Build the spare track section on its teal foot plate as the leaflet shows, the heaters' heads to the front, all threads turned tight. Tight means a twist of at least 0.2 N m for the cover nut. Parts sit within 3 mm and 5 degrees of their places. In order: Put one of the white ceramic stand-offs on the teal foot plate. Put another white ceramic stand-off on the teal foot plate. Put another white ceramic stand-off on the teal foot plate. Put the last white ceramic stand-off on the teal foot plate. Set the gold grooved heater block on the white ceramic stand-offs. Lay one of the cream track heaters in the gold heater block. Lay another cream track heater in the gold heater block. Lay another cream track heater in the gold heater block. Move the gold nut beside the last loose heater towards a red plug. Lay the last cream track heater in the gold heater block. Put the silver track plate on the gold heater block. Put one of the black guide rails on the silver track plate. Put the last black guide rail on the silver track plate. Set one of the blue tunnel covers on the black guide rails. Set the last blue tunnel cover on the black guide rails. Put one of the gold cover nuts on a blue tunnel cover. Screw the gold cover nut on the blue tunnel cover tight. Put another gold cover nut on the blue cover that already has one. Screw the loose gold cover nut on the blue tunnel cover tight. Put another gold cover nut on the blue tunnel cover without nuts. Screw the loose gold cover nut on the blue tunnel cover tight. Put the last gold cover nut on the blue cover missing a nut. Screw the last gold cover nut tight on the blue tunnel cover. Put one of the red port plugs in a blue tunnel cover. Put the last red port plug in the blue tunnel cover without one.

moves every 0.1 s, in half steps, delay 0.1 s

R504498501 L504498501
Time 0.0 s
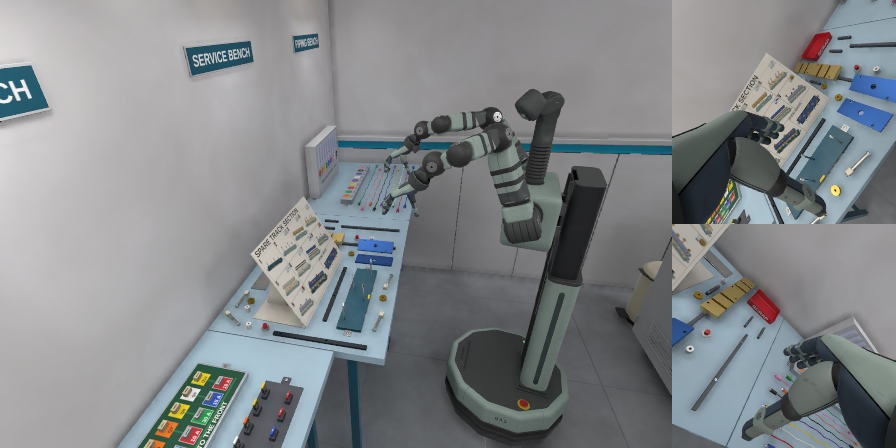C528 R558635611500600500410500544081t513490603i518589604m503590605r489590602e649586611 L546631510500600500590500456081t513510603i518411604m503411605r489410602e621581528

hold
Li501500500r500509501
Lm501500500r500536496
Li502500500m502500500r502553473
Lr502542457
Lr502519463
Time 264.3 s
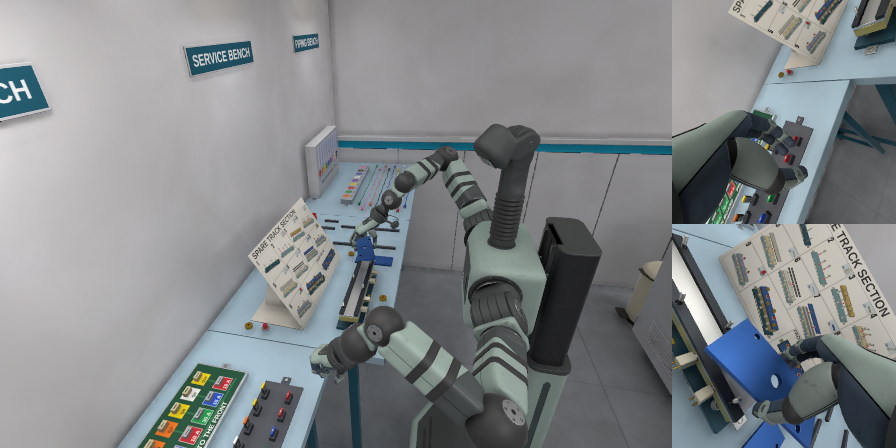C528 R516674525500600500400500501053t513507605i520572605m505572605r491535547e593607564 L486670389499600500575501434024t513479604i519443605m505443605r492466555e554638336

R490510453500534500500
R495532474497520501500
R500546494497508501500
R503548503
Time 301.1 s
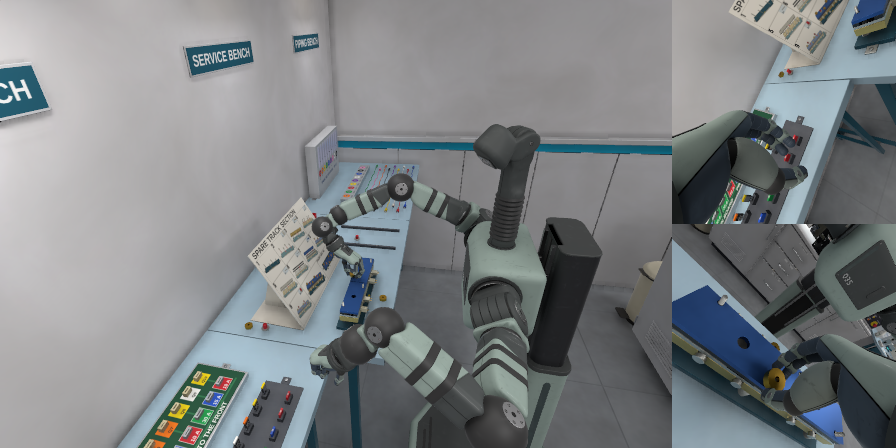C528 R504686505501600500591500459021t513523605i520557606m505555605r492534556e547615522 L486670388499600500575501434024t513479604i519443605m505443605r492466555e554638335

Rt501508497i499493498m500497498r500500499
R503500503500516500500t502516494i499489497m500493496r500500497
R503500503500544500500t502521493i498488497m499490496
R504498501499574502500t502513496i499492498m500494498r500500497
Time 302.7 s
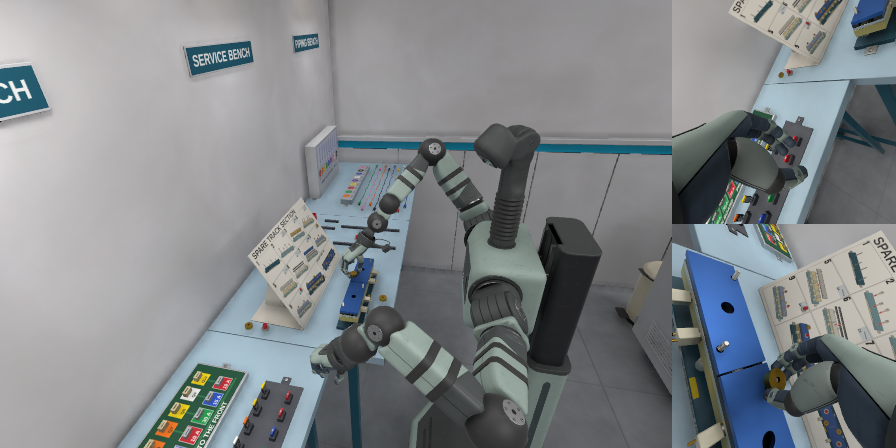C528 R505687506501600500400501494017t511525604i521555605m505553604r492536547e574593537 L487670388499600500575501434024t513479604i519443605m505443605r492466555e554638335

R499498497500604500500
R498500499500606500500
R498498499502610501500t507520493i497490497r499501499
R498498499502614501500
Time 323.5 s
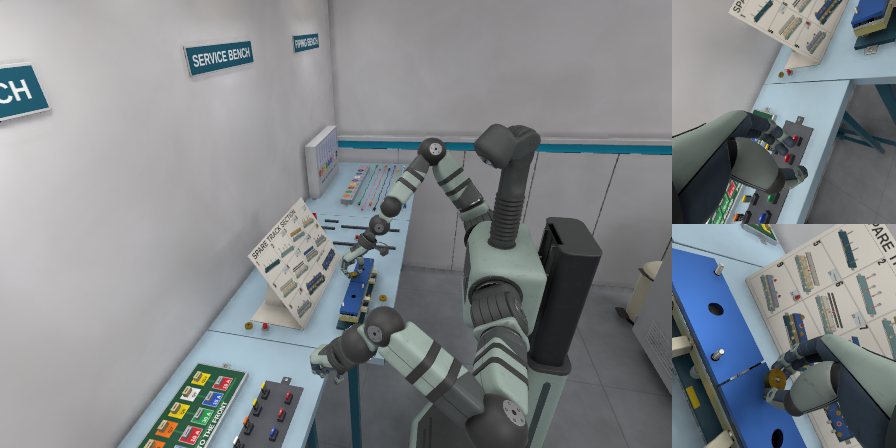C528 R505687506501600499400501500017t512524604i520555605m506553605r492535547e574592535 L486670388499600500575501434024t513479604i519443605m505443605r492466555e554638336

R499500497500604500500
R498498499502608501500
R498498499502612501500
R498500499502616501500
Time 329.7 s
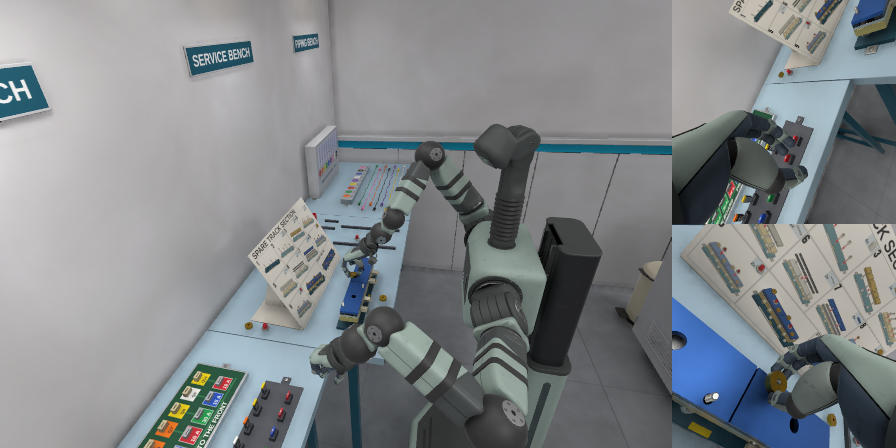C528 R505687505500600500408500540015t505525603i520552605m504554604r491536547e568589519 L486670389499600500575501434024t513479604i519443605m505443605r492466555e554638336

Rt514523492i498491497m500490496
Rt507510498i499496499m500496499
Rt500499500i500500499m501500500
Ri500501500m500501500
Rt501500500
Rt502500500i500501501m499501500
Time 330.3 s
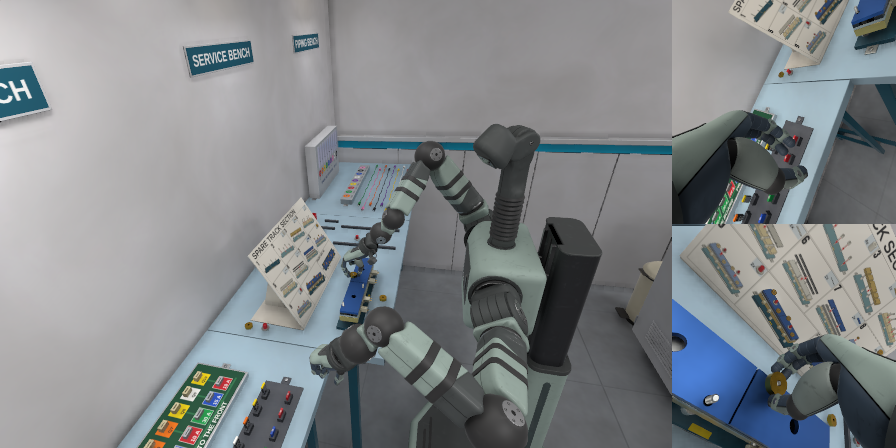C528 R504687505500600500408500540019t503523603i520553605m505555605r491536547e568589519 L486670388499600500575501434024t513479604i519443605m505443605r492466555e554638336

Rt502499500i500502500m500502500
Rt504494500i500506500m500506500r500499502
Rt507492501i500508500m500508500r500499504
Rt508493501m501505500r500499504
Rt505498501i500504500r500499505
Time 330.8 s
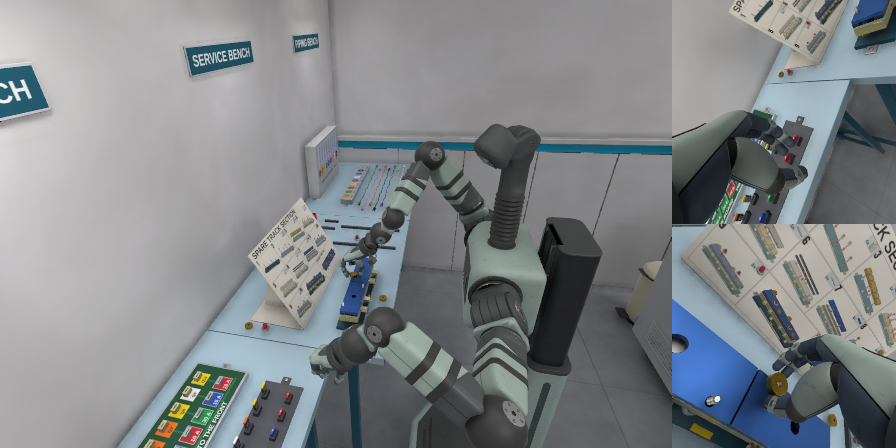C528 R504687504500600499408500540030t507517604i520559605m504561605r491535548e568589519 L486670388499600500575501434024t513479604i519443605m505443605r492466555e554638335

Rr500499504
Rr500499504
R503498503500496500500
R504498506500490500500
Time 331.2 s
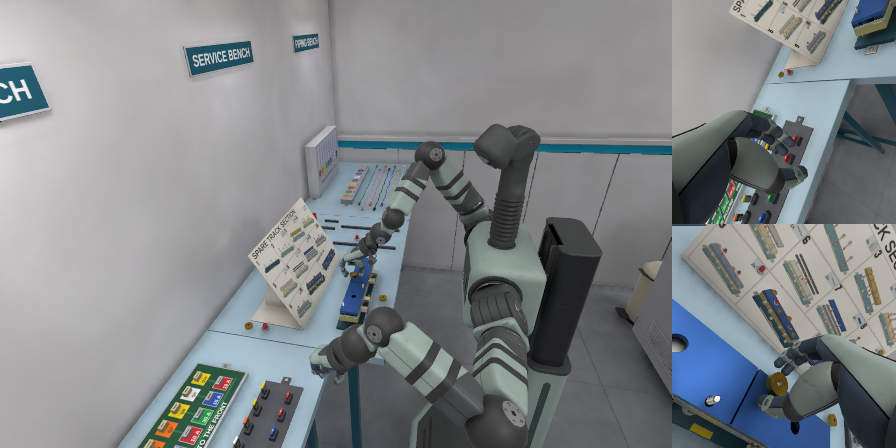C528 R504687505500600499408500540035t512515605i520563605m505563605r491534555e568589519 L486670388499600500575501434024t513479604i519443605m505443605r492466555e554638336

R504500506500486500500
R503500503500486500500
hold
hold
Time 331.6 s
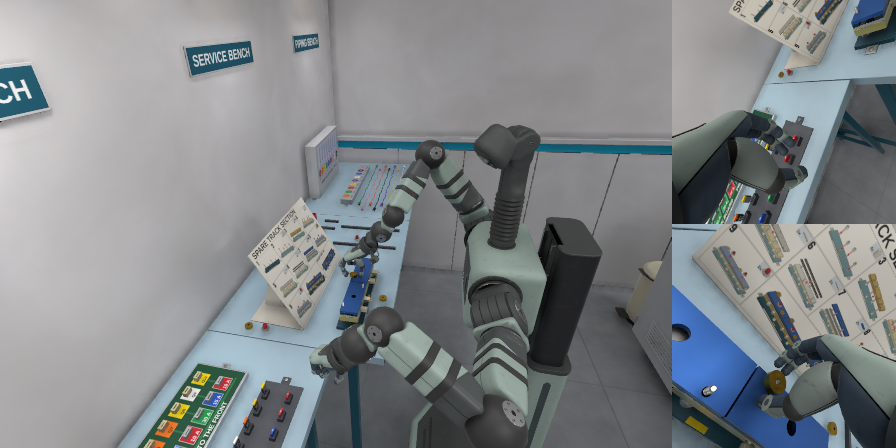C528 R505687505501600500405501531035t512515605i520563605m505563605r491534555e569589523 L486670388499600500575501434024t513479604i519443605m505443605r492466555e554638336

R504498501499498502500t500501500m500499500
R506498502t500504500i500496500m500496500
Rt500505500m500495500
Rt500505500i500496500m500495500
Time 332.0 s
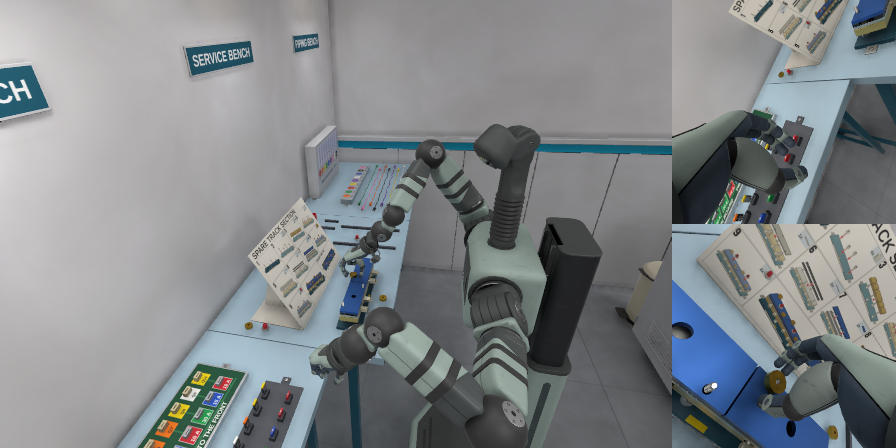C528 R505687505500600499405500530031t512517605i520561605m505561605r491534555e570589523 L486670388499600500575501434024t513479604i519443605m505443605r492466555e554638336

Rt500505500i500496500m500495500
R504500501t500505500i500496500m500495500
Rt500502500i500496500m500495500
Rt500499500i500496500m500501500
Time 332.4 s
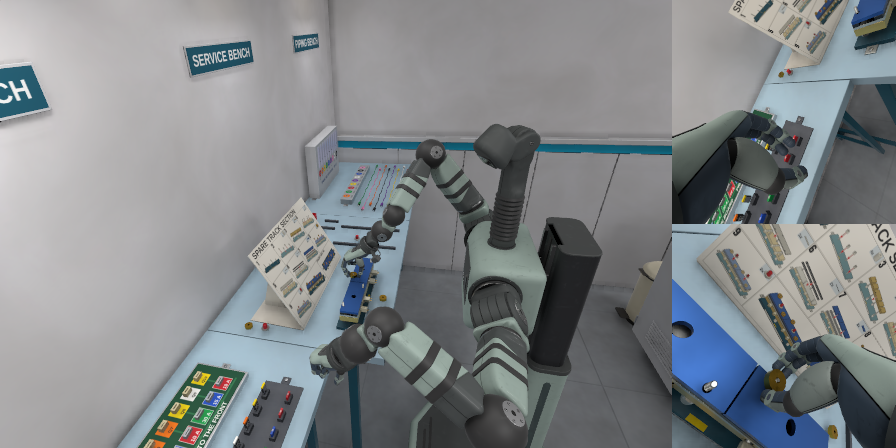C528 R505687505500600499405500530022t512522605i520557605m505556605r491534555e570589523 L486670388499600500575501434024t513479604i519443605m505443605r492466555e554638336

Rt501509497i499497499m500496498
Rt503525491i498491497m499489495r500500498
Rt504536483i498484494m499482492
R501498503500504500500t503529488i498487495m499486494r500500497
R501498503500518500500i498487495m499485493
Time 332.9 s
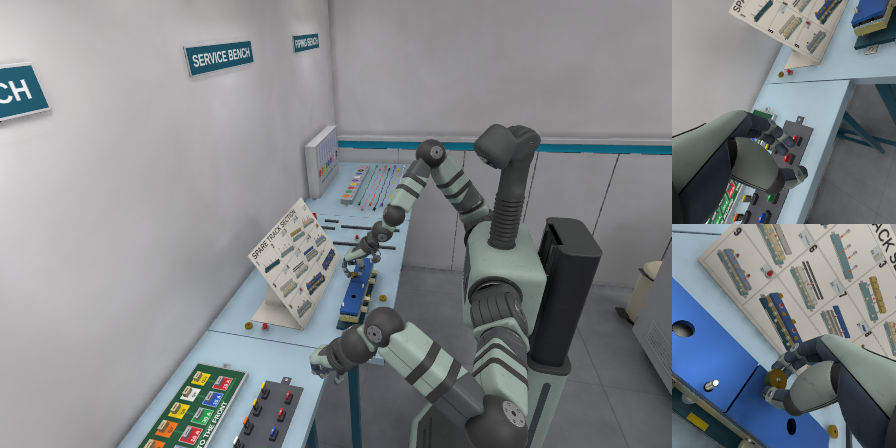C528 R505688505500600499405500531017t514525604i520554605m505555605r491534553e570589523 L486670388499600500575501434024t513479604i519443605m505443605r492466555e554638336

R502498501500532500500m499485494r500500498
R502498501500548500500t503532485i498485495m500484493r500500498
R501498503500560500500t505535482i498484494m500481491r500500498
R501498503500562500500t508538479i497483493m499479489r500500498
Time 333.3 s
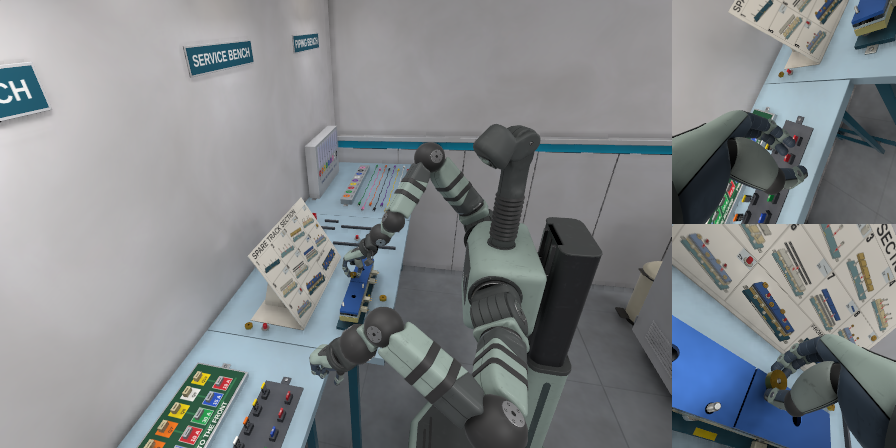C528 R505687505500600499417500556016t509525604i521553604m507555605r491534551e567589516 L486670388499600500575501434024t513479604i519443605m505443605r492466555e554638336

R499498502500562500500t511538479r500501498
R500498504500564500500t513535482i496488495r500501498
R500498504502562501500t516537479i496486494e468530460
R500496504502554501500r500501499
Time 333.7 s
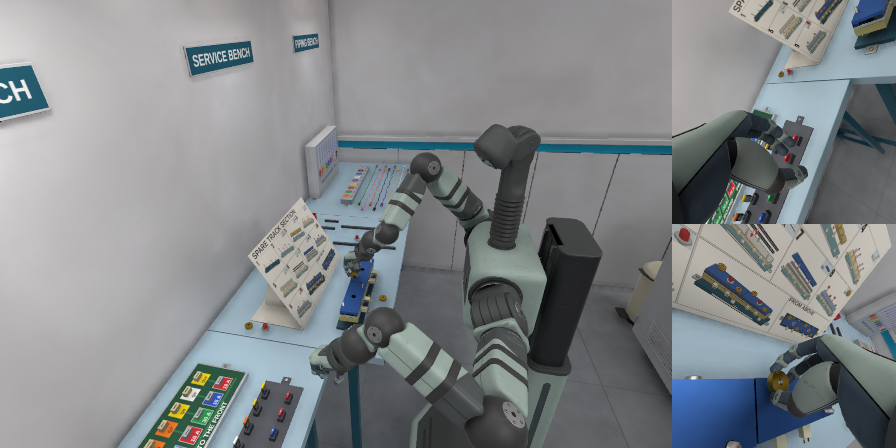C528 R504687505500600499452500587012t504527603i520551604m499553604r491535548e562593504 L486670388499600500575501434024t513479604i519443605m505443605r492466555e554638336

R500496504500542500500t518537479i497485493r500501499
R502498505500524500500r500501499
hold
hold
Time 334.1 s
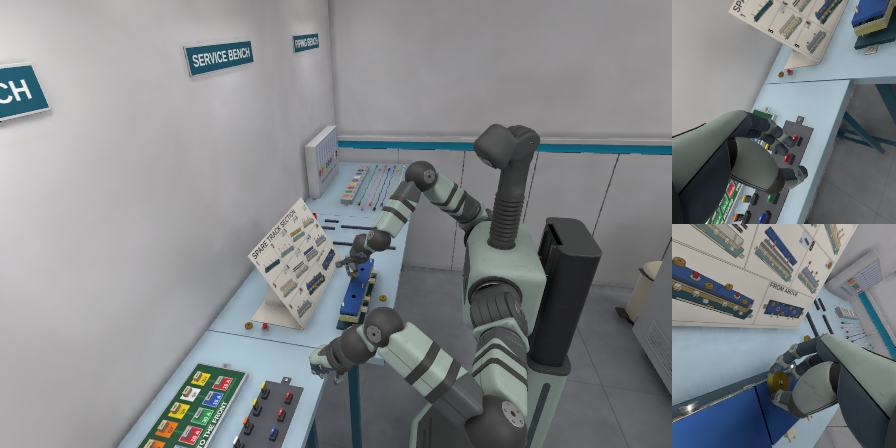C528 R504688505500600500474500597012t503527603i521550603m499553604r491536547e558597499 L486670388499600500575501434024t513479604i519443605m505443605r492466555e554638336

Rt520537479i496486494m505481490
R502496505500504500500
R502496505500520500500t521537478i496485493
R500498504500536500500
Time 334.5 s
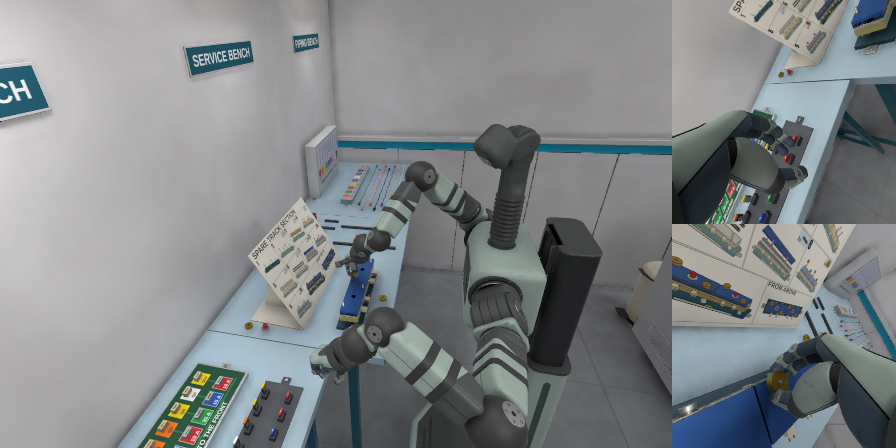C528 R505687506500600501481499598013t505526603i520552604m506553604r491536547e557598498 L487669388499600500575501434024t513479604i519443605m505443605r492466555e554638336

R495498502497542501500
R495498502500540500500t520538477i497482492e478532485
R496498500500526500500
Rt523538477
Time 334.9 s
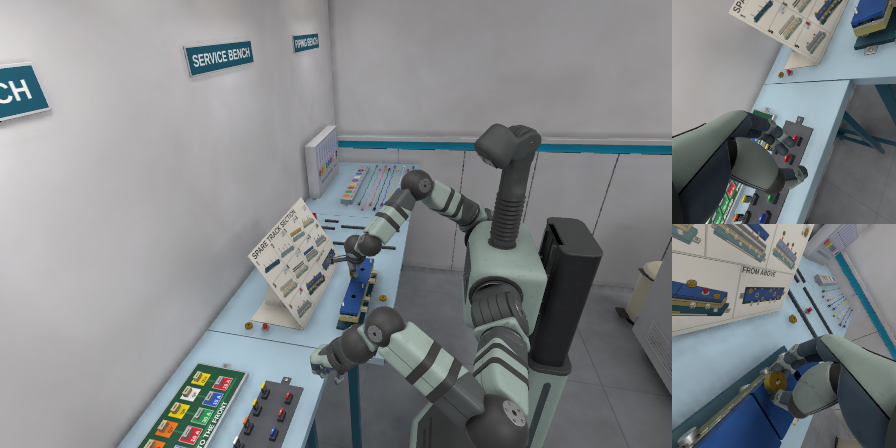C528 R504687506500600501506499600012t502527602i520551604m507553604r491536547e554603495 L486670388499600500575501434024t513479604i519443605m505443605r492466555e554638336

R497496501
hold
Rt519531485i498487494m498485492
Rt508511498i499495499m499494498
Rt500499500i500501500m499500500
Rm499500500
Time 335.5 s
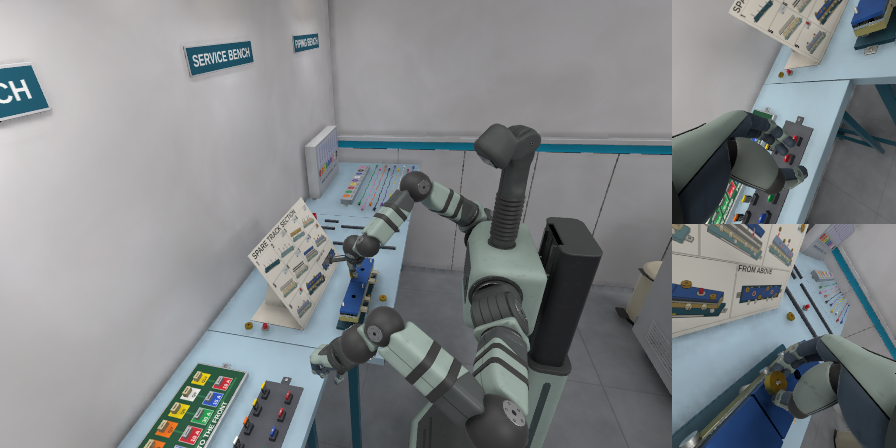C528 R504687506500600501508499600013t500526602i520551604m507554605r491536547e553604495 L486670388499600500575501434024t513479604i519443605m505443605r492466555e554638336

Rt502499500i500501500m500500499
Ri500501500m500500499
Rt503498500i500503500m501502499
Rt506492501i500508501m500506500r500499502
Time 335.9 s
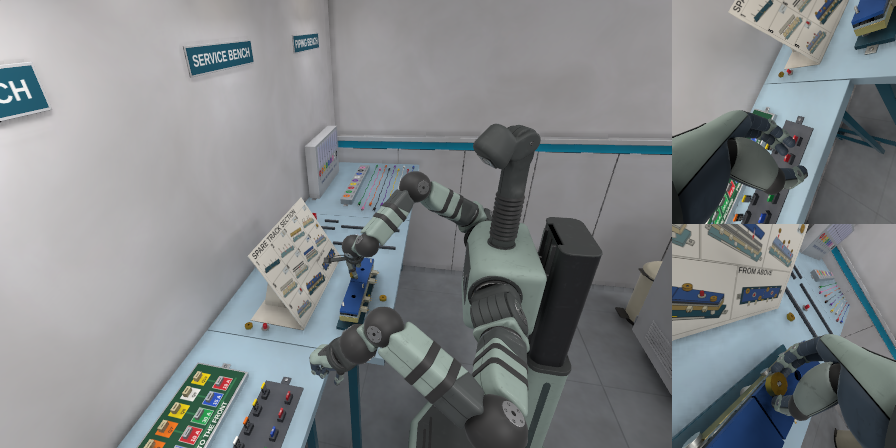C528 R504687506500600500508500600017t499524602i520553604m507556605r491536547e553604495 L486670388499600500575501434024t513479604i519443605m505443605r492466555e554638335

Rt511490502i500510501m499509500r500498505
Rt512492502i500507501m498506501r500498505
R504498501t507498501i500503500m499501500r500499505
R504488501t502501500i500499500m499498500r500500504
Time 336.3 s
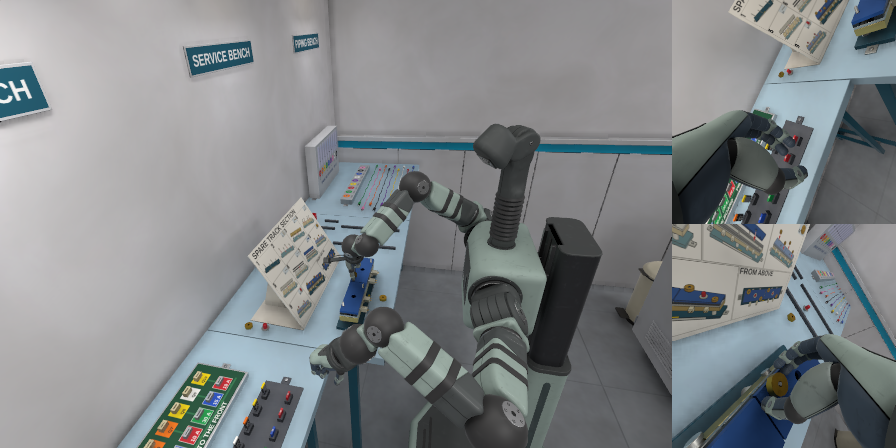C528 R503687506500600500508500600035t510515604i520562605m506564605r491534551e553604495 L486670388499600500575501434024t513479604i519443605m505443605r492466555e554638335

R504476501t500502500i500499500e504496501
R504468501e504494501
R503470503e504496501
R502482501
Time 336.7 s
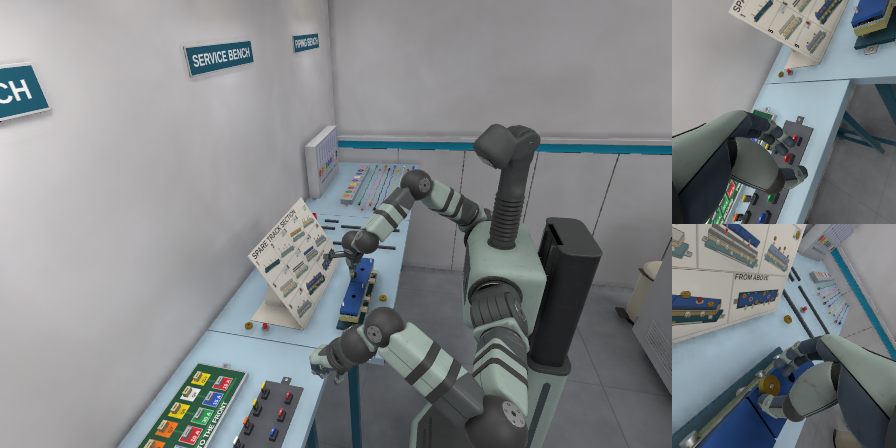C528 R504683506500600500508500600033t512516604i520562605m505562605r491534555e554602496 L486670388499600500575501434024t513479604i519443605m505443605r492466555e554638335

hold
hold
hold
R505478504500498500500t500499500i500502500m500502500
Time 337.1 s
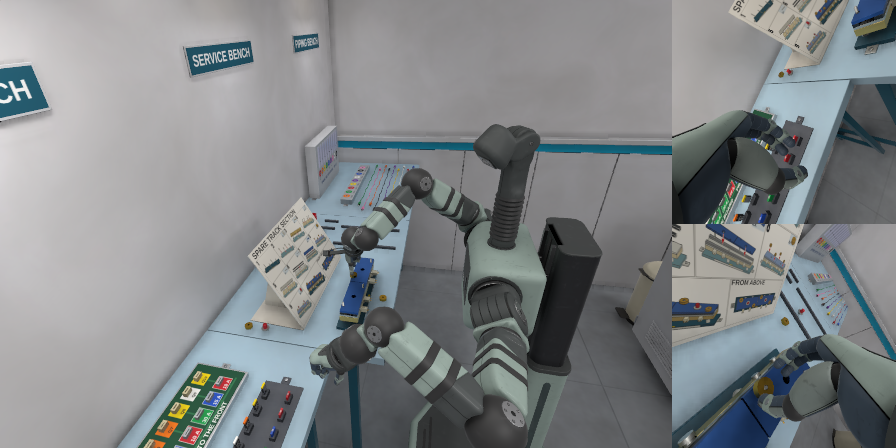C528 R503681506500600500508500600033t512516604i520562605m505562605r491534555e555602496 L486670388499600500575501434024t513479604i519443605m505443605r492466555e554638336

R503458510500492500500
R504466525500470500500e532460516
R505488538500448500500e540454543
R505504544500438500500e536460563
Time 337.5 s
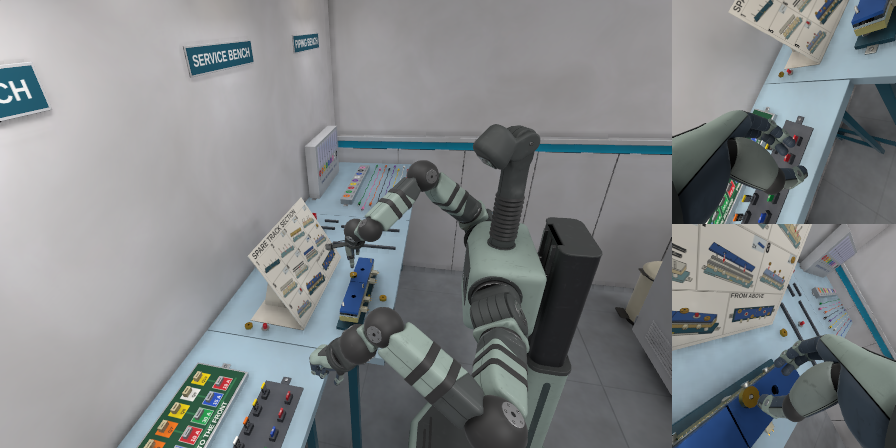C528 R504675510500600501486500599035t512516604i520563605m505564605r491534555e561594500 L486670388499600500575501434024t513479604i519443605m505443605r492466555e554638336

R502514546499436502500
R500516545499436502500
R503516544500436500500
R503516544500436500500
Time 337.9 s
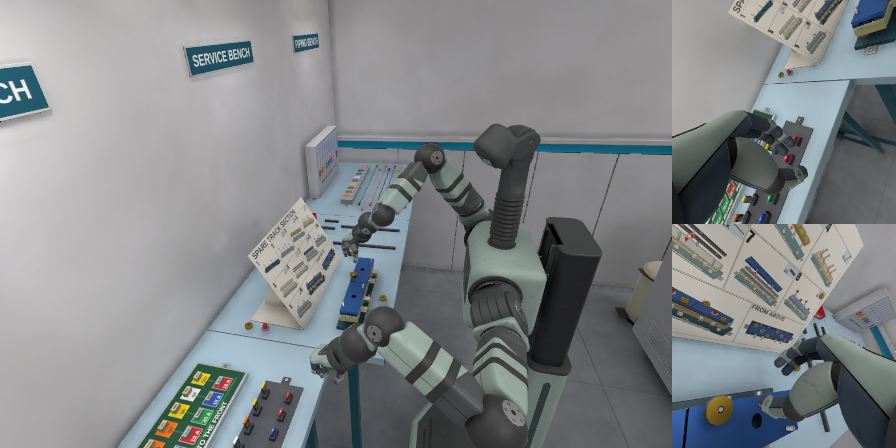C528 R504678520500600500441500581035t512515604i520564605m505564605r491534555e569589517 L486670388499600500575501434024t513479604i519443605m505443605r492466555e554638336

R504514546500438500500
R504514546500438500500
R504516546500436500500
R504516546500436500500
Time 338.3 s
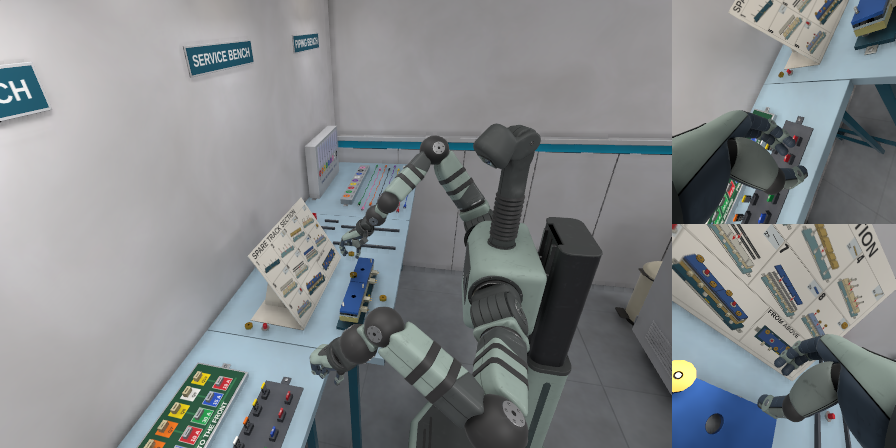C528 R504682528500600500413500549035t512515604i520564605m505564605r491534555e575589531 L486670388499600500575501434024t513479604i519443605m505443605r492466555e554638335

R502516546500436500500
R502516546500436500500
R504516546500436500500
R505516544500434500500
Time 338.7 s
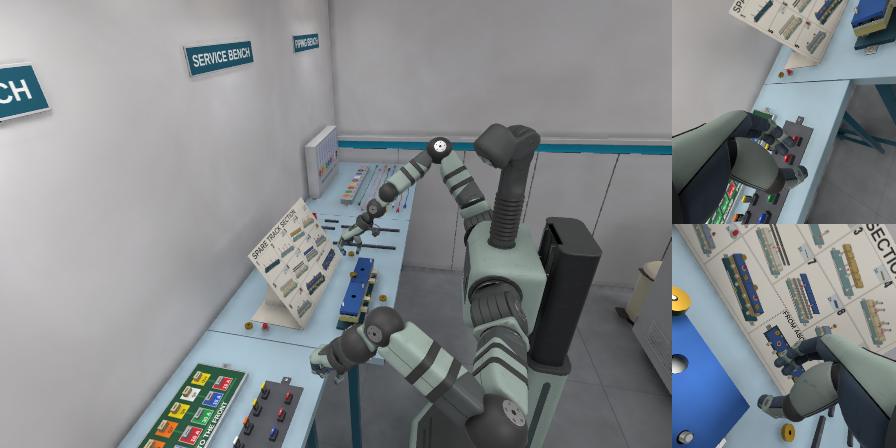C528 R504685538500600500400500503035t512515604i520564605m505564605r491534555e584596551 L486670388499600500575501434024t513479604i519443605m505443605r492466555e554638335

R503516544500434500500
R503516544500436500500
R503516544500436500500
R503516544500436500500
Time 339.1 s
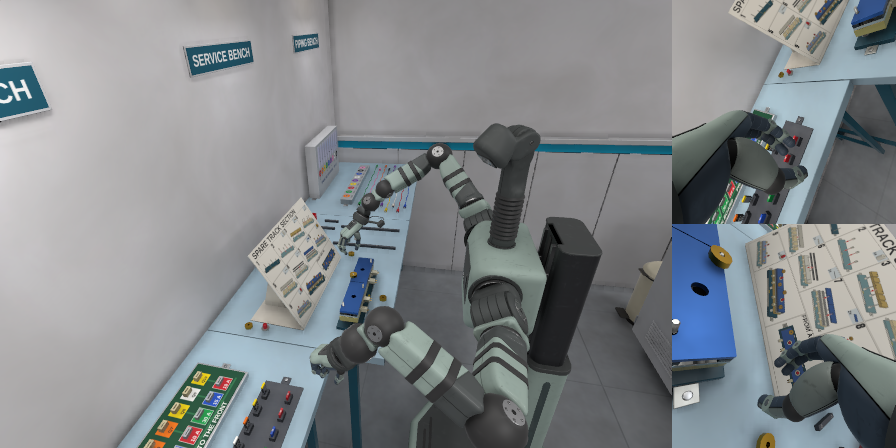C528 R504689547500600499410500456035t512515604i520564605m505564605r491534555e587604560 L486670389499600500575501434024t513479604i519443605m505443605r492466555e554638335

R503516544500436500500
R503518544500436500500
R504518542500436500500
R504518540500436500500
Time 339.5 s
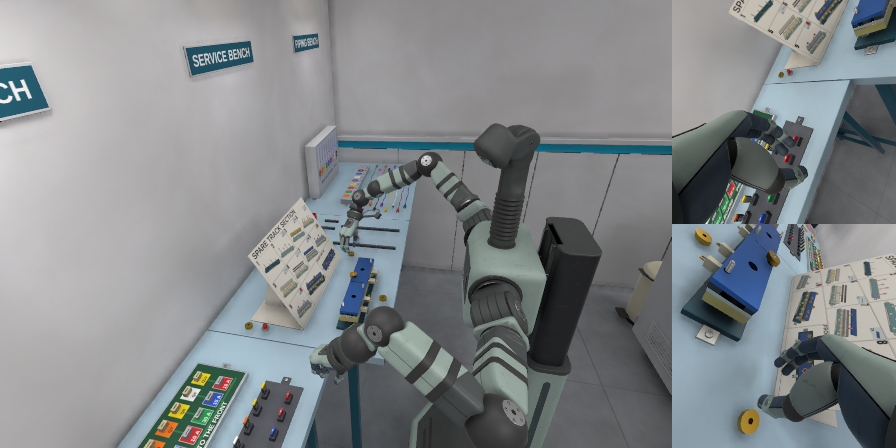C528 R504693558500600500447500415035t512515604i520564605m505564605r491534555e577615562 L486670389499600500575501434024t513479604i519443605m505443605r492466555e554638335

R502518539500440500500
R503526531500454500500
R504530518500470500500
R504520508500486500500
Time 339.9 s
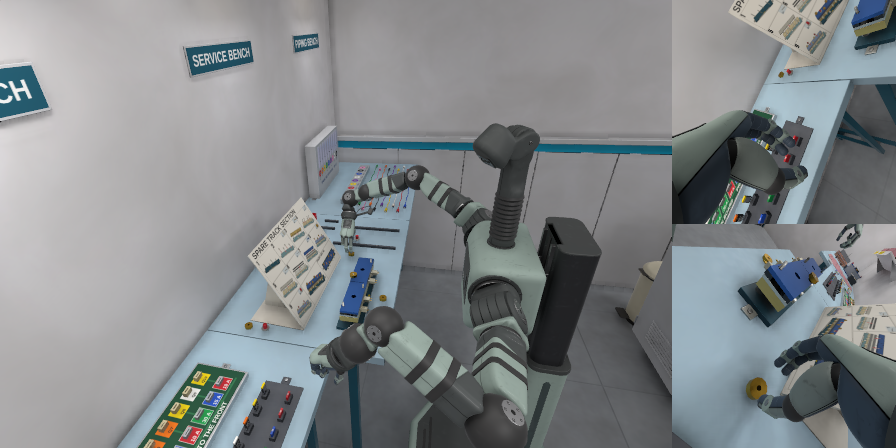C528 R505699565500600500480500402035t512515604i520564605m505564605r491534555e568626561 L486670389499600500575501434024t513479604i519443605m505443605r492466555e554638335

R504506501500496500500
hold
hold
hold
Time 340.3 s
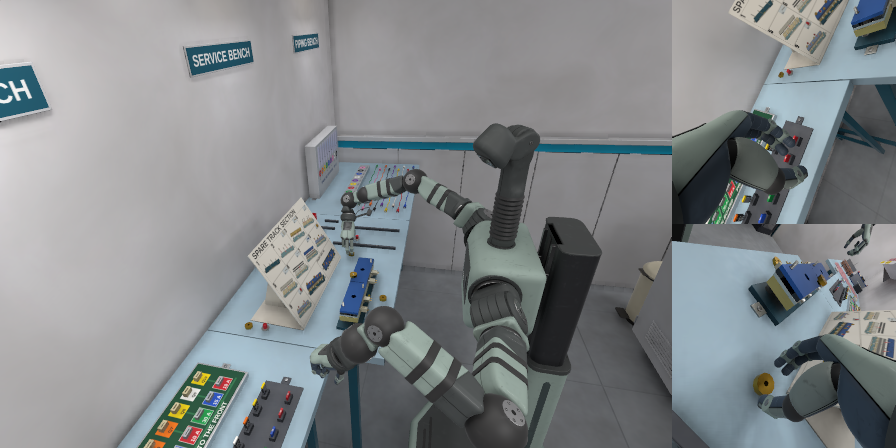C528 R505700565500600500482500402035t512515604i520564605m505564605r491534555e568627561 L486670388499600500575501434024t513479604i519443605m505443605r492466555e554638335

R502498501
R502504501
R502514501
R504520501
R504522501
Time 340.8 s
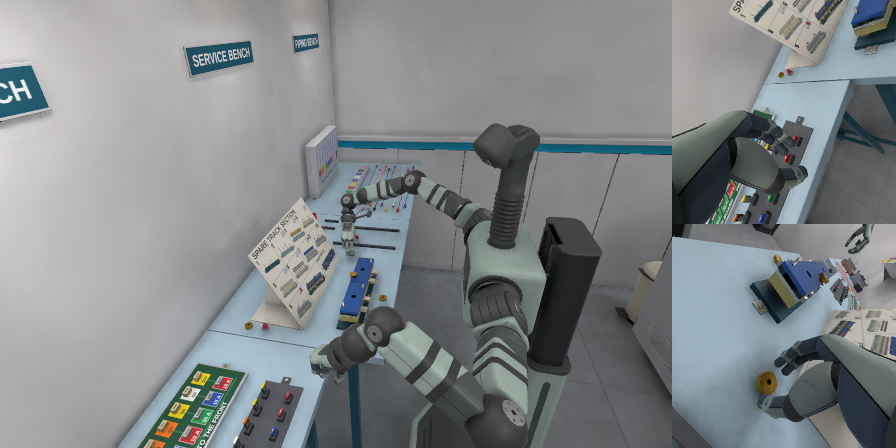C528 R505702566501600500482500402035t512515604i520564605m505564605r491534555e567628561 L486670388499600500575501434024t513479604i519443605m505443605r492466555e554638335

R504518501
R503508499
hold
hold
hold
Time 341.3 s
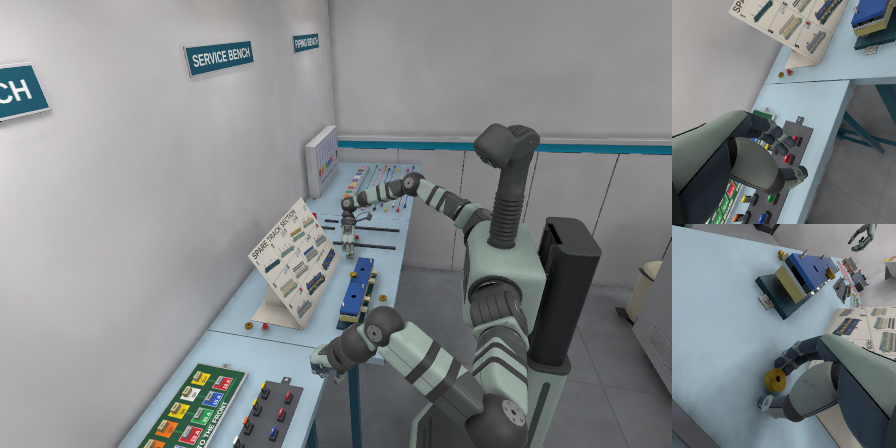C528 R505705566500600500482500402035t512515604i520563605m505564605r491534555e567630561 L486670389499600500575501434024t513479604i519443605m505443605r492466555e554638335

hold
Rt500502500i500498500m500499500
Rt500505500i500495500m500496500
hold
Rt500504500i500495500m500496500
Rt500504500i500495500m500496500
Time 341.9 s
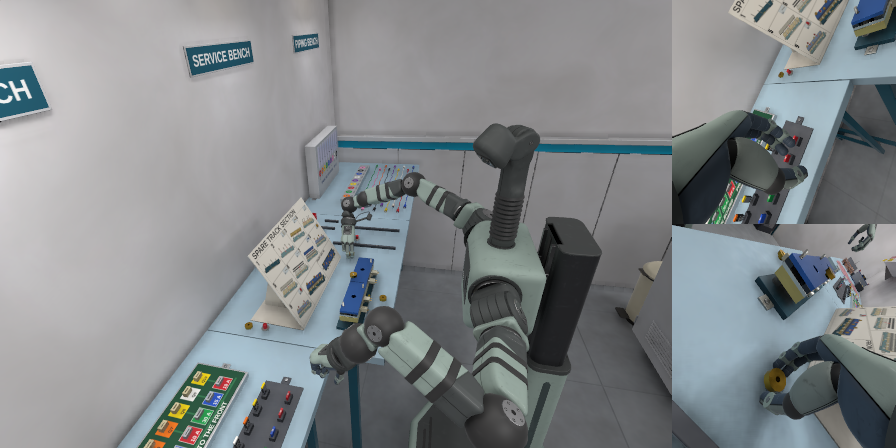C528 R505705566500600500482500402027t512520604i520559605m505560605r491534555e567630561 L486670389499600500575501434024t513479604i519443605m505443605r492466555e554638335

Ri500495500m500496500
Rt500504500i500495500m500496500
Rt500499500i499500500m500496500
Rm500496501
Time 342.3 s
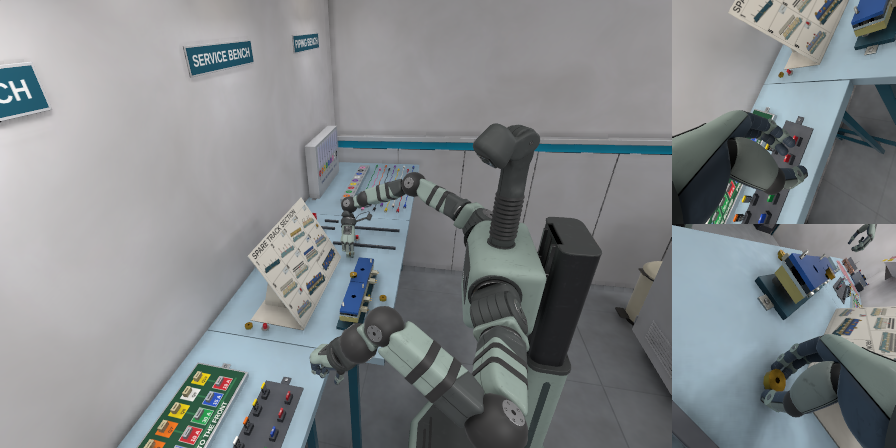C528 R505705566500600500482500402021t512521605i520555606m505555605r491534555e567630561 L486670388499600500575501434024t513479604i519443605m505443605r492466555e554638335

Rt501502499i500497499m500501500
Rt501514497i499492498m500497498r500500499
Rt502522493i499489497m500493496r500500497
R503496499t502518495i499491497m500493497
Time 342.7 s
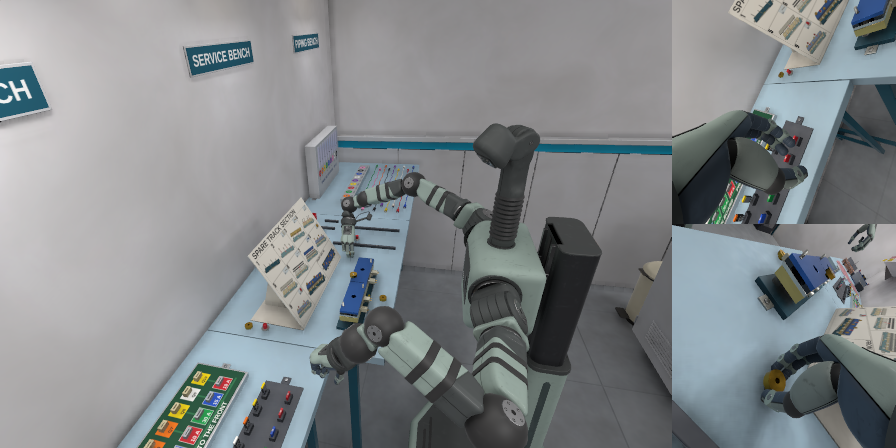C528 R505705566500600500482500402018t512523604i520554605m505554605r491534554e567630561 L486670389499600500575501434024t513479604i519443605m505443605r492466555e554638335

R503476499t502518495i498490497m500492497r500500498
R506454496499498502500t502519494i498489497r500500498
R515438471499480502500r500500498
R527434444500460500500t503520493i498488496m500491496r500500498
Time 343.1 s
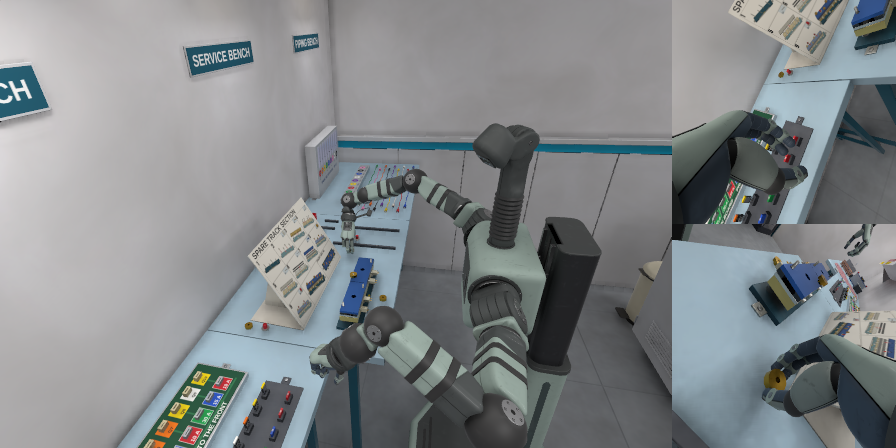C528 R505699565500600499484499401018t512524604i520554605m505554605r491534551e568627561 L486670389499600500575501434024t513479604i519443605m505443605r492466555e554638335

R535442423501446498500r500501498
R539452412500438500500t503522492i497487495m499490496r500501498
R541458408500436500500t504525491i497486495m499489496r500501498
R541458408500436500500t504526489i497485494m499489495r500501498
